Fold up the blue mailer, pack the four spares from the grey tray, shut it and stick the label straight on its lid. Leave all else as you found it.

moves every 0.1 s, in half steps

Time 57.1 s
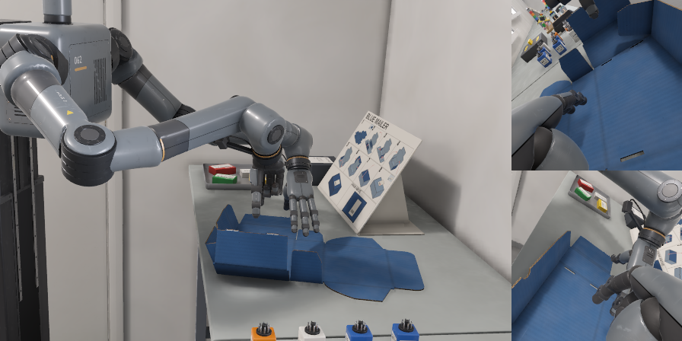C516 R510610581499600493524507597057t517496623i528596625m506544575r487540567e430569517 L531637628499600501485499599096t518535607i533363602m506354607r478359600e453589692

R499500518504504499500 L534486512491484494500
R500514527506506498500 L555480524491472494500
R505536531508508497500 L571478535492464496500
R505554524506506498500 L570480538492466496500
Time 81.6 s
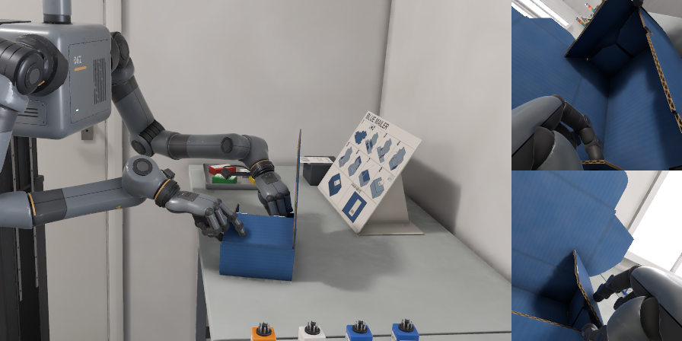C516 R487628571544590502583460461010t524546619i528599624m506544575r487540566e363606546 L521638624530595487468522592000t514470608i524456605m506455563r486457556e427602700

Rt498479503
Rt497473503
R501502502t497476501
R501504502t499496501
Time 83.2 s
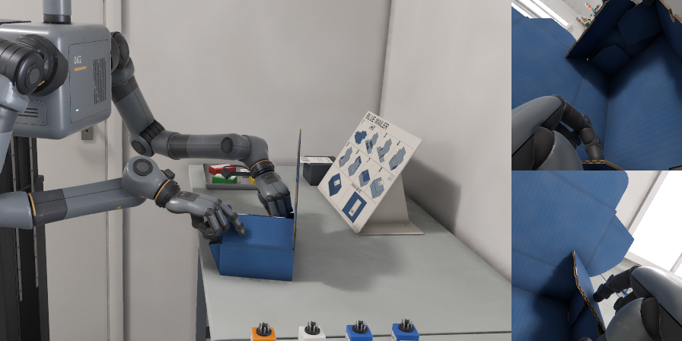C516 R487628571544590502583460461024t522531622i528599624m506544575r487540566e363606546 L521638624530595487468522592000t514470608i524456605m506455563r486457556e427602700

Rt500499500
hold
hold
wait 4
R504494499505500514500
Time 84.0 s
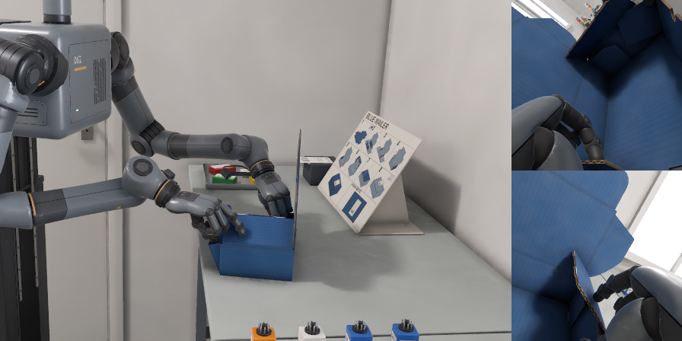C516 R487628571543590502583462460025t522530622i528599624m506544575r487540566e363606546 L521638624530595487468522592000t514470608i524456605m506455563r486457556e427602700

R503488498509498526500
R496488501507498527500
R487492502505498521500
R478498504501500504500
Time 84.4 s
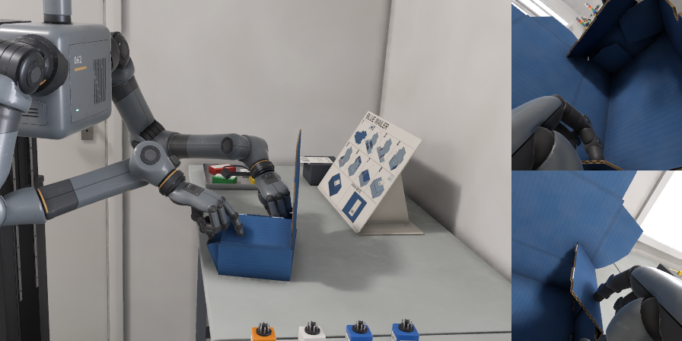C516 R485626571528596508589477460025t522530622i528599624m506544575r487540566e369607545 L521638624530595487468522592000t514470608i524456605m506455563r486457556e427602700

R474506502495502486500e455490496
R480514503492502476500e444486499
R490518503490502470500e449486508
R494518502491502467500e452488516
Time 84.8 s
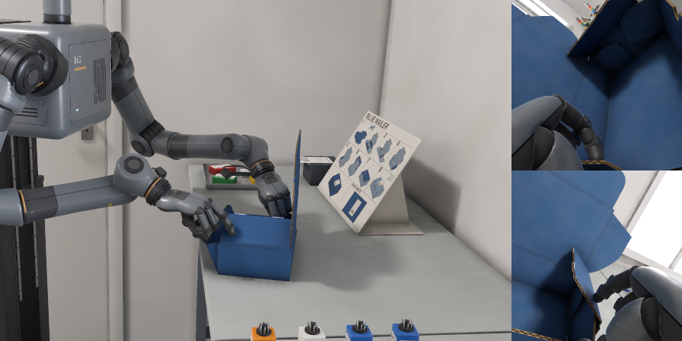C516 R482628571543590502583462460025t522530622i528598625m506544575r487540566e358605546 L521638624530595487468522592000t514470608i524456605m506455563r486457556e427602700

R495520504492502469500e459490518
R500526503492502469500t500499501e473494515
R510526503491500472500t499497502e489498506
R518520501494496482500t500497502e508502497
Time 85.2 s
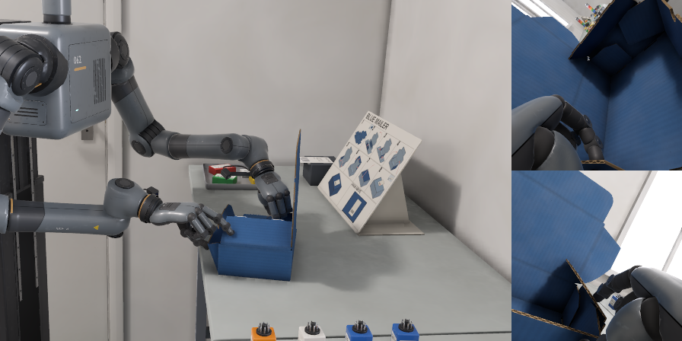C516 R482631571564577495570440463026t522529623i528599624m506544575r487540566e352604549 L521638624530595487468522592000t514470608i524456605m506455563r486457556e427602700

R529512499498492494500t500500501
R536504498500486507500t500502499
R536498498502484513500t501504497
R523498501503490510500t501505496
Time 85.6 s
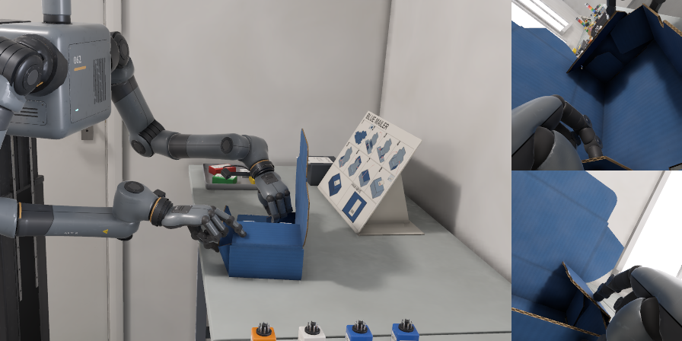C516 R489631571561579502576443469026t522530622i528600624m506544575r487540566e357605546 L521638624530595487468522592000t515471609i524456605m506455563r486457556e427602700

Rt501506497
R501502502
Rt501502501
Rt501502501
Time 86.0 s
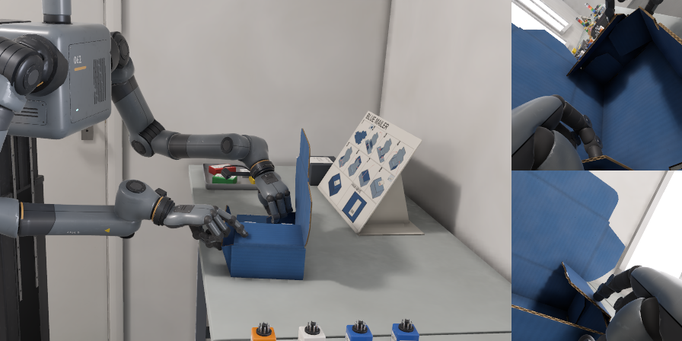C516 R489631571560580502576443469022t522533621i528600624m506544575r487540566e358605546 L522638624530595488468522592000t515471609i524456605m506455563r486457556e427602700

hold
hold
hold
hold
L500516500
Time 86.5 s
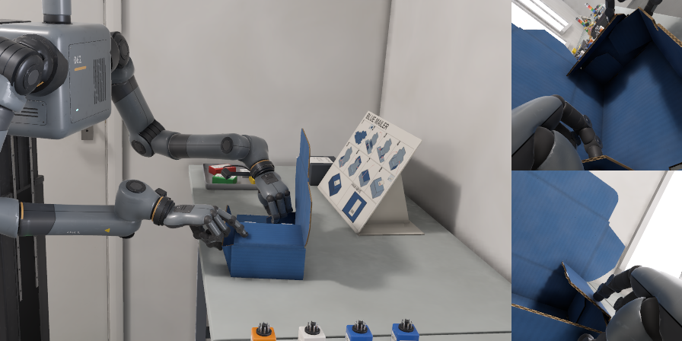C516 R489631571560580502576443469021t523534621i528600624m506544575r487540566e358605546 L522638624530595488468522592000t515471609i524456605m506455563r486457556e427602700

L500522500
L500526503
Rt500496501 L500526503
L500526503t504485491i499512491
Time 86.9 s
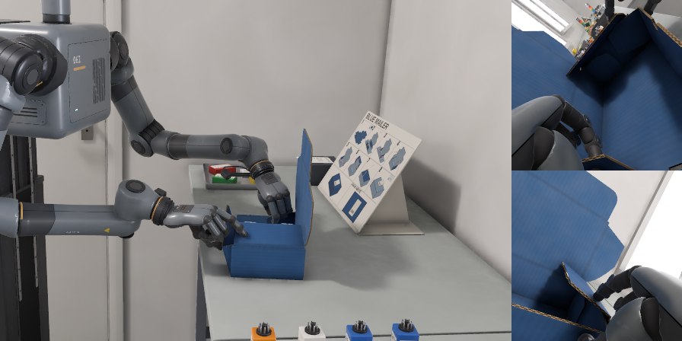C516 R489631571560580502576443469021t523534621i528600624m506544575r487540566e359605546 L522638624531594487468523592000t515470608i524456605m506455563r486457556e427602699

L503502500500500500500
hold
hold
hold
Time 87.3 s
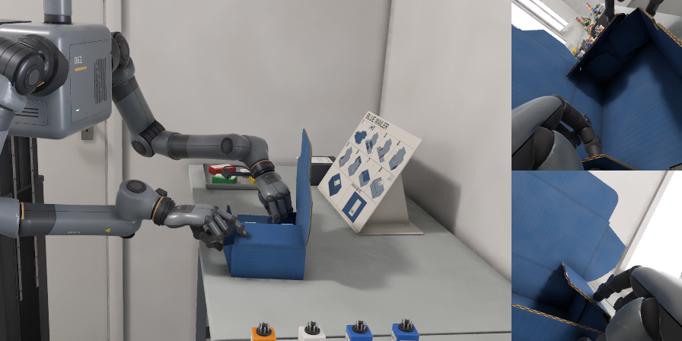C516 R489631571560580502576443469025t523531622i528600624m506544575r487540566e358605546 L522638624531594488468522592000t515470608i524456605m506455563r486457556e427602700

hold
L502506499
L502512499
L501516502
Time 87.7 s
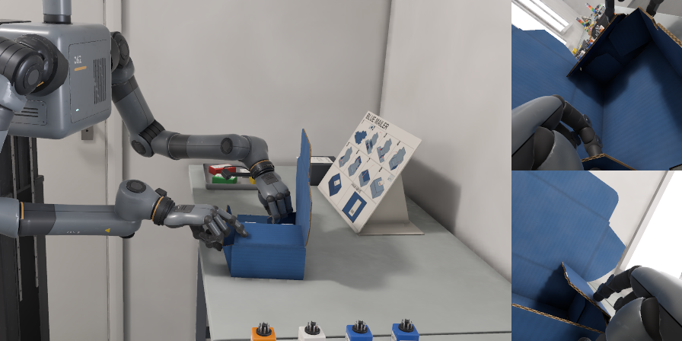C516 R489631571560580502576443469025t523530622i528600624m506544575r487540566e359605546 L522638624531594487468523592000t515470608i524456605m506455563r486457556e427602699

L501522502i499513489
L501524502
hold
hold
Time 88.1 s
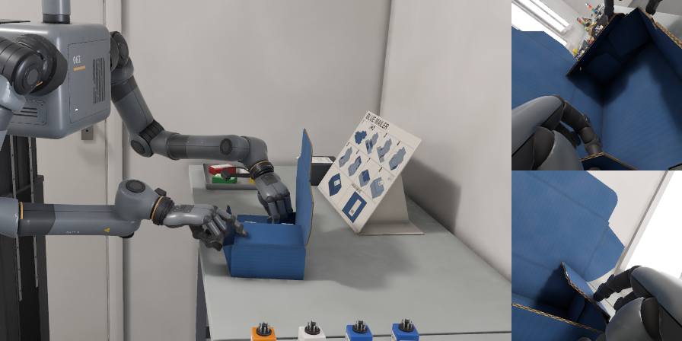C516 R489631571560580502576443469025t523530622i528600624m506544575r487540566e359605546 L522638624531594487469523592000t514469607i524455605m506455563r486457556e427602699

R510500493500488507500
R514496489499476516500 L502526503
R517498490500472520500 L503528500t505487493i499514489
R520502493499472523500
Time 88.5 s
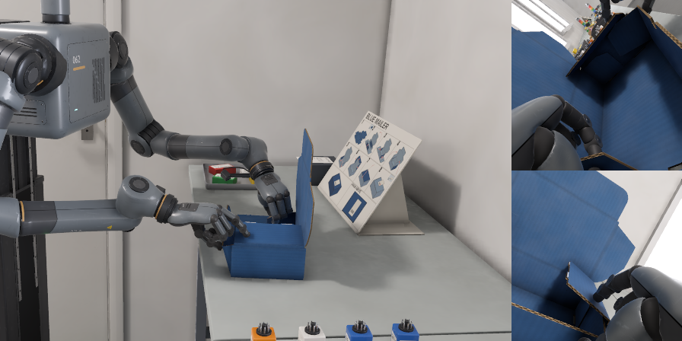C516 R490630570552585510585450480024t523530622i528599624m506544575r487540566e364602534 L522638624532594488469523592000t514469607i524455605m506455563r486457556e427602699

R522504499502474526500 L502530503
R522508503501476529500 L502530503
R528514507500476530500
R530520507500478530500 L502532503
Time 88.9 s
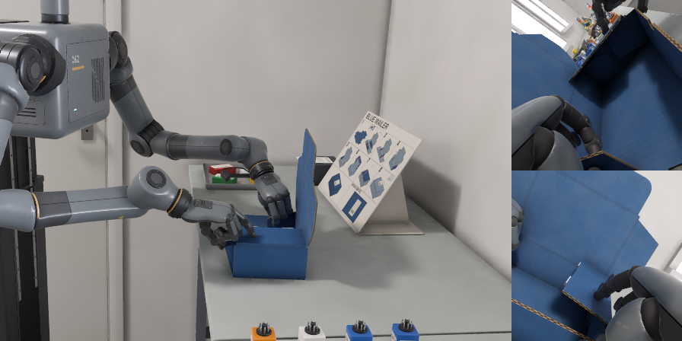C516 R494629569534592518594466496028t523528623i529601624m506544575r487540566e378592516 L522638624532594488469523592000t514469607i524455606m506455562r486457556e427602699

R523522508499486523500t500504499
Rt501506498 L501532502
Rt501507498
hold
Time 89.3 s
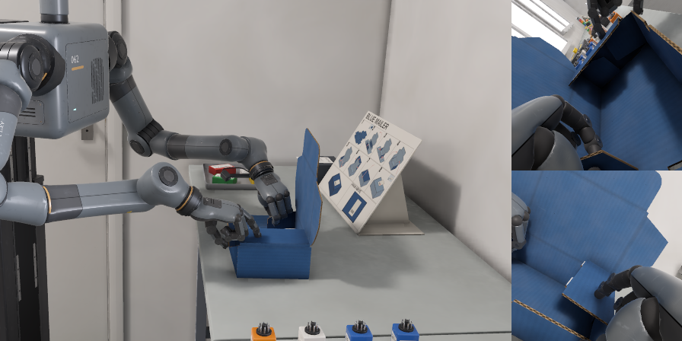C516 R495629569528594520596471501028t523529622i529603623m506544575r487540566e383588512 L522638624532594488468523592000t514469607i524455606m506455562r486457556e427602699

hold
hold
R501524514499502508500
R491526519499508506500
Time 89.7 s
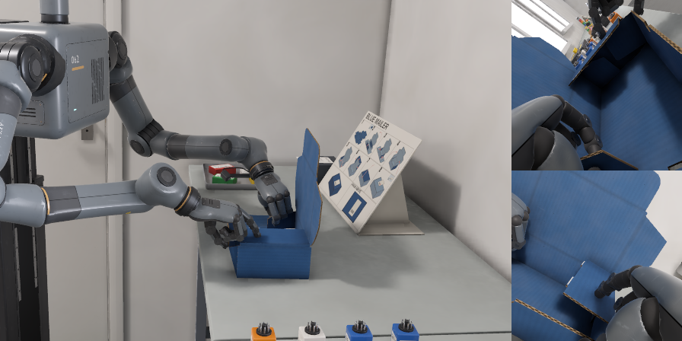C516 R495629569529594520595470500028t522530622i529604623m506544575r487540566e382589513 L522638624532594488468523592000t514469607i524455606m506455562r486457556e427602699

R482524526500510503500 L502532499
R475522533500512500500t500497501
R471520534499514498500 L501532502
R471518531498516497500
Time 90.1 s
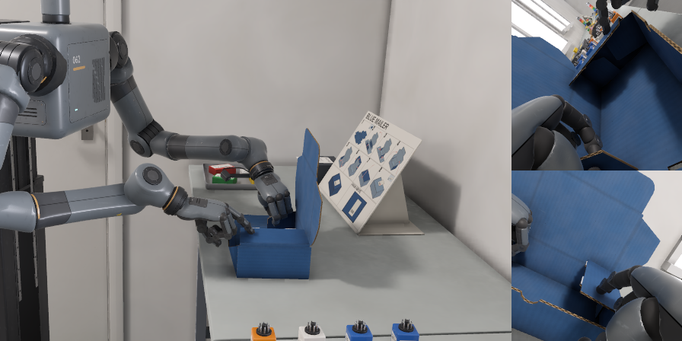C516 R489631575537592516593465489031t523530622i530611621m506544575r487540566e374597522 L522638624532594488468523592000t514469607i524455606m506455562r486457556e426603699

R481516519t500499500
L503532500
L502532499
R501514502501500504500
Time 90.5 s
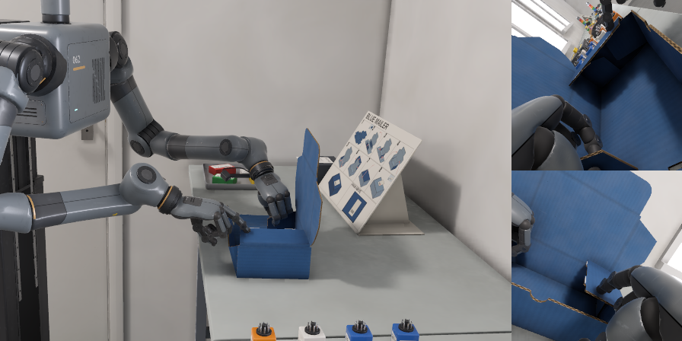C516 R487631577538591515592464486031t523530622i530611621m506544575r487540566e370599526 L522638624532594488468523592000t514469607i524455606m506455562r486457556e427603699

hold
Re505496494
R501514502
R501514502 L501532502
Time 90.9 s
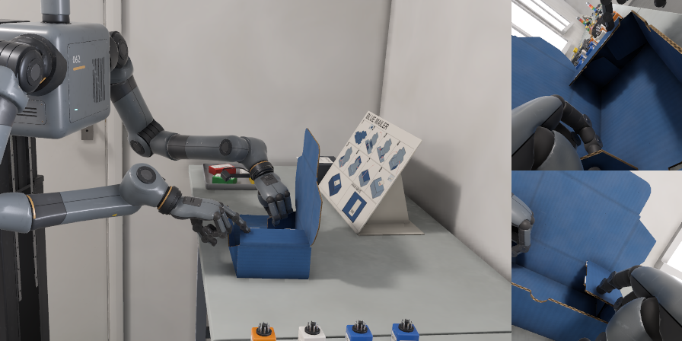C516 R487631577539591515592463486031t523530622i530611621m506544575r487540566e370598526 L522638624532594488468523592000t514469607i524455606m506455562r486457556e426602699

hold
R504502499500500500500
hold
hold
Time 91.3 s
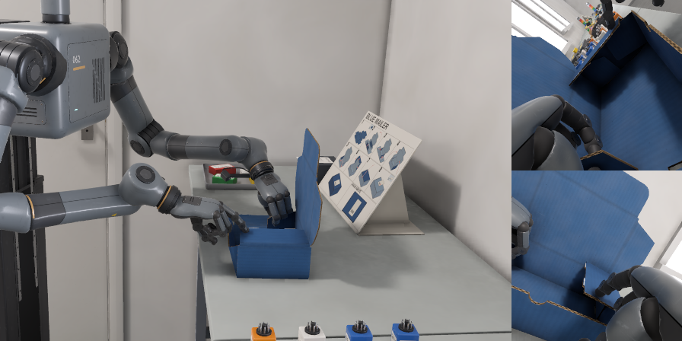C516 R487631577540591515591462486029t523530622i529607622m506544575r487540566e370599526 L522638624532594488468523592000t514469607i524455606m506455562r486457556e427602699

hold
hold
R492518513500506507500
R482524523500510513500
R482522523500510510500
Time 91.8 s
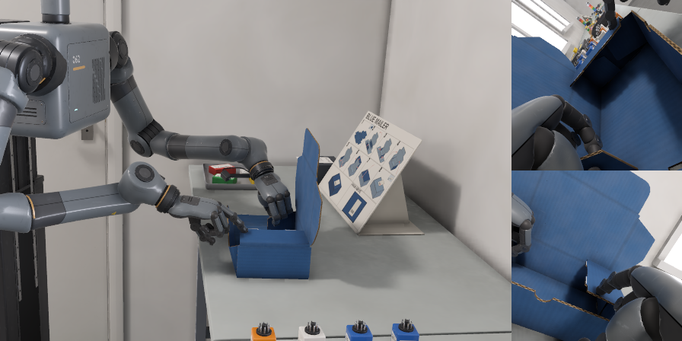C516 R485632578538592513592465482031t523530622i530611621m506544575r487540566e369600528 L522638624532594488468523592000t514469607i524455606m506455562r486457556e427602699

R486518518500506507500
R493516510
R499516506499500506500
hold
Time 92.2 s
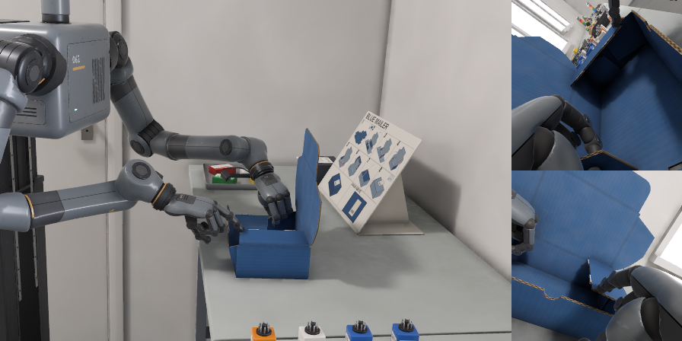C516 R483632580538592512591465479032t523530622i530613620m506544575r487540566e368601531 L522638624532594488468523592000t514469607i524455606m506455562r486457556e427602699

hold
R515514494502498503500
R528514484504498499500
R533514478502498499500
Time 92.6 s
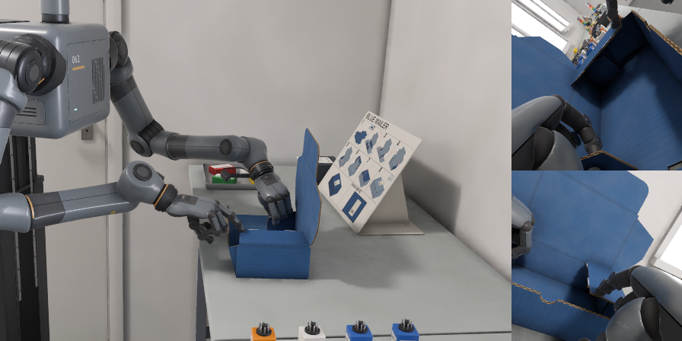C516 R486631580540590514591463480029t523530622i529605622m506544575r487540566e368601530 L522638624532594488468523592000t514469607i524455606m506455562r486457556e427602699

R537518473499502498500
R540518470496504501500e524500495
R539516471493506500500e525502497
R534516475491510494500e513510515
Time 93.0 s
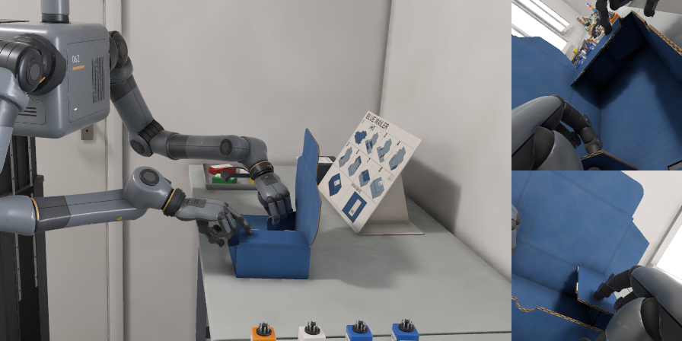C516 R492631575545589511589458481026t523530622i529601624m506544575r487540566e372601529 L522638624532594488468523592000t514469607i524455606m506455562r486457556e427602699

R529514479489514488500e500518530
R526510481490516483500e494518539 L501534502
R524508485493514480500
R516506491496510488500t500503500 L501532502
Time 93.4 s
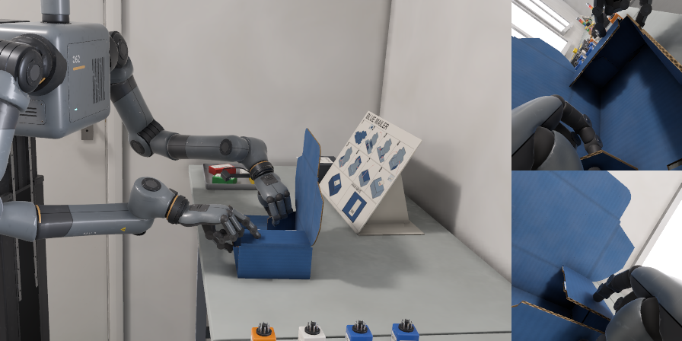C516 R497632571557582500580445477026t523529622i528599624m506544575r487540566e370604536 L522638624532594488468523592000t514469607i524455606m506454562r486457556e427602699

Rt500504500
Rt500505500
R507506500500500500500
hold
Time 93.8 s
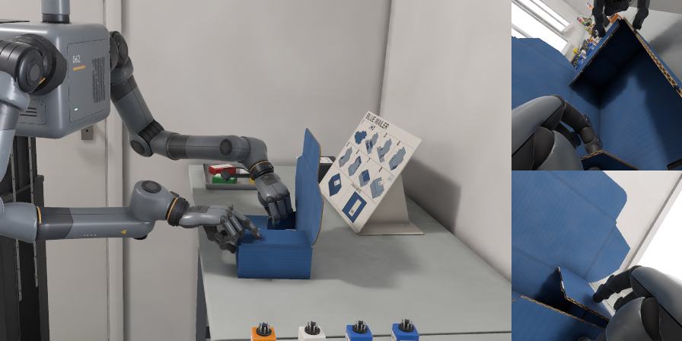C516 R497632571559581499578443476023t523531623i528598625m506544575r487540566e370605538 L522638624532594488468523592000t514469607i524455606m506454562r486457556e427602699

R506504498t500501499
Rt500499499
R506504498500498503500t499497499
R509504498503488510500t499495499
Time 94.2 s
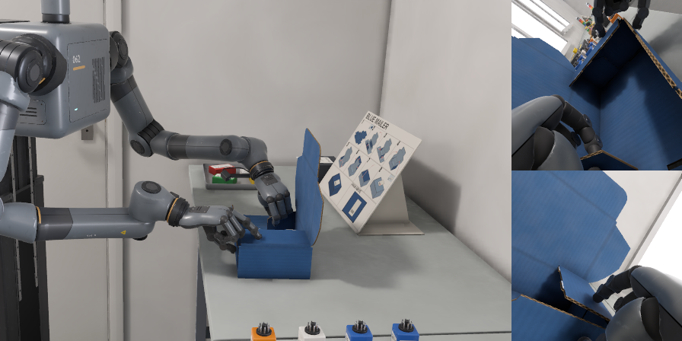C516 R497632570558581499579443476024t523530622i528598625m506544575r487540566e370605537 L522638624532594488468523592000t514469607i524455606m506454562r486457556e427602699

R512504496504478519500t499495500
R512504496504474522500 L502532499
R512508496503474525500t501504500
R512510499503474528500t502511500
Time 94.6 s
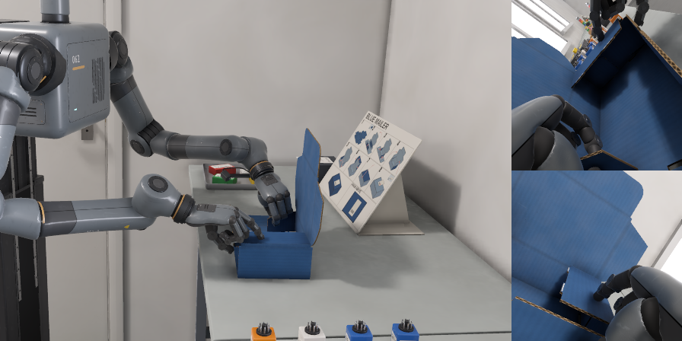C516 R498631570545588511589456489029t522526622i528600624m506544575r487540566e377598524 L522638624532594488468523592000t514469607i524455606m506454562r486457556e427602699

R513512500501474529500t501508501
R513512500503474530500t501508500
R513512500501476532500
R513514500499480533500t500503499
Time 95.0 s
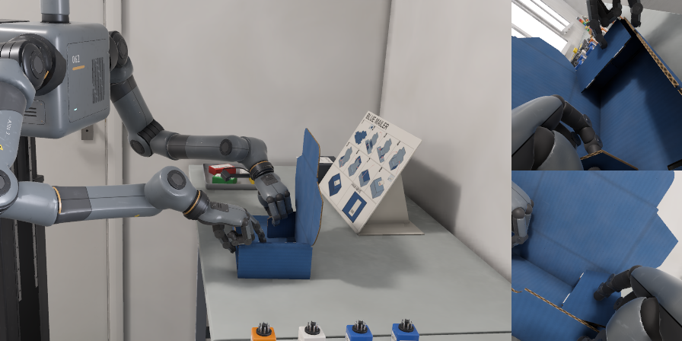C516 R499632570525595519596474506024t523533623i529601624m506544575r487540566e389585510 L522638624532594488468523592000t514469607i524455606m506454562r486457556e427602699

R513514500499484533500t500500498
R510514500499490523500t500496498
hold
Rt500498501
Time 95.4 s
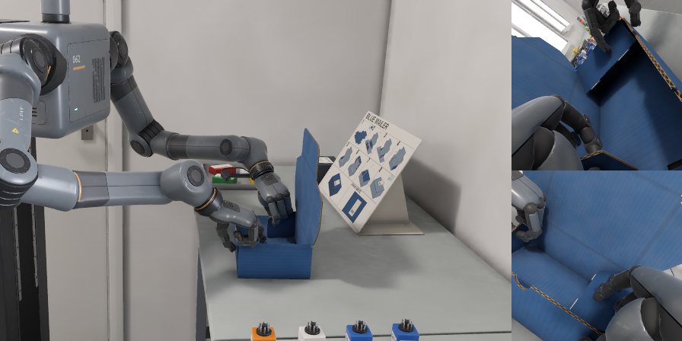C516 R499632571510597521598487514025t523530621i529601624m506544573r487540566e398578506 L522638624532594488468523592000t514469607i524455606m506454562r486457556e427602699

hold
R504512499499502506500
R506516505496510515500
R510520513495516521500
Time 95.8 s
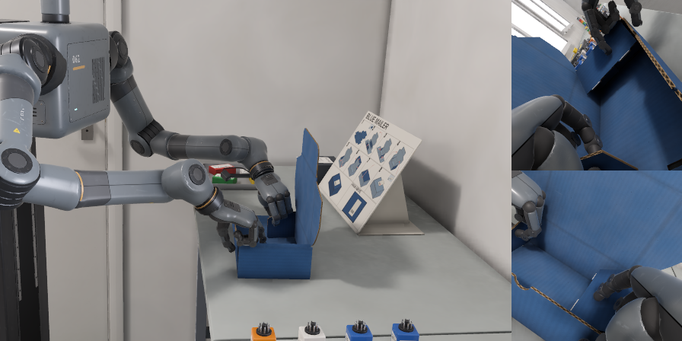C516 R499632571508598520599489513026t523529623i529601624m506544574r487540566e400578506 L522638624532594488468523592000t514469607i524455606m506454562r486457556e427602699

R510518510496512515500
R506514505499504508500i500499500
hold
Rt500501499i500501500
hold
R504518505 L501532502
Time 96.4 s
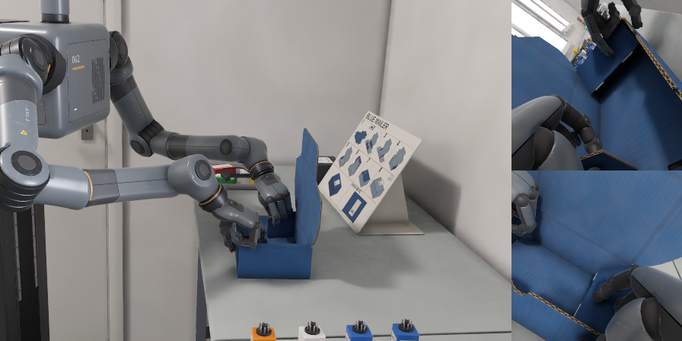C516 R500633572502598518600496506025t523530622i528599624m506544575r487540566e403579508 L522638624532594488468523592000t514469607i524455606m506454562r486457556e427602699

R504522505 L501530502
R504524505
R504526505t500502501
R504528505i500498500
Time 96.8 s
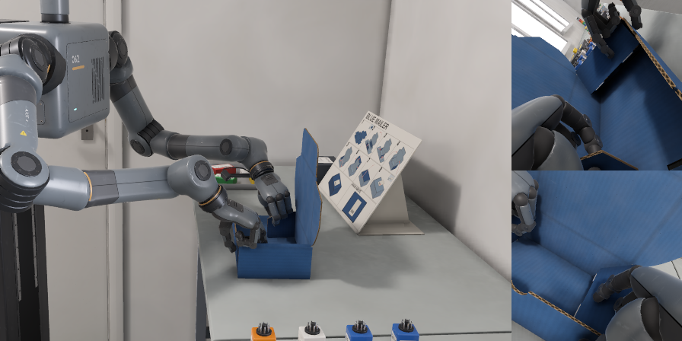C516 R500633572503598517600496506026t523529622i528599624m506544574r487540566e402580508 L522638624532594488468523592000t514469607i524455606m506454562r486457556e427602699

hold
hold
hold
hold
L501522502t502493498i499507495m500500501
